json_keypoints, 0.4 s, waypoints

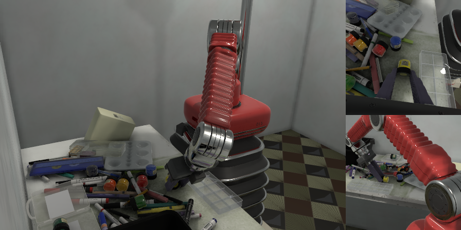R 422 -456 21, -60 0 -80, -1 100 1, 36. Camera 1095 -832 561, -81 44 -38, 47 88 2
{"arm": {"points": [494.2, -456.3, 117.2, 422.4, -483.9, 20.9, 422.1, -428.1, 21.3]}}

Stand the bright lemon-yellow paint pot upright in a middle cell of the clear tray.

{"arm": {"points": [488.3, -454.3, 138.0, 420.5, -479.1, 39.3, 423.5, -432.9, 36.6]}}
